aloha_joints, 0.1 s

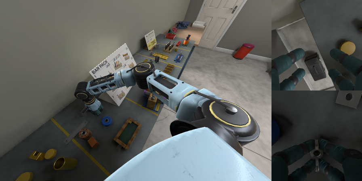R joints 81 9 -101 72 85 -75 27, 494 5 22, -1 0 -100, 79 61 0, 0, tips 18 -7 130, 19 7 131, -19 7 131, -19 -7 131. L joints 67 91 -62 97 91 -94 96, 401 511 181, 0 0 -100, 1 -100 0, 38, tips 19 27 131, 19 -26 131, -19 -27 131, -19 27 132. Torso joints 734. Base. Head -35 50. Camera 117 -42 580, 53 -37 -76, -57 -82 0
[1.164, 1.593, -1.079, 1.689, 1.586, -1.648, 1.676, 0.34, 0.019, 0.027, 0.131, 0.019, -0.026, 0.131, -0.019, -0.027, 0.131, -0.019, 0.027, 0.132, 1.407, 0.153, -1.760, 1.249, 1.486, -1.314, 0.467, 0.00, 0.018, -0.007, 0.130, 0.019, 0.007, 0.131, -0.019, 0.007, 0.131, -0.019, -0.007, 0.131, 0.734, 0.000, 0.000, 0.000, -0.607, 0.867]

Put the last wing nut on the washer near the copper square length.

[1.164, 1.593, -1.079, 1.690, 1.586, -1.648, 1.677, 0.34, 0.019, 0.028, 0.131, 0.019, -0.027, 0.131, -0.019, -0.027, 0.131, -0.019, 0.027, 0.132, 1.407, 0.154, -1.760, 1.250, 1.486, -1.314, 0.467, 0.00, 0.018, 0.021, 0.110, 0.019, -0.034, 0.093, -0.019, -0.035, 0.093, -0.019, 0.035, 0.092, 0.734, 0.000, 0.000, 0.000, -0.615, 0.867]
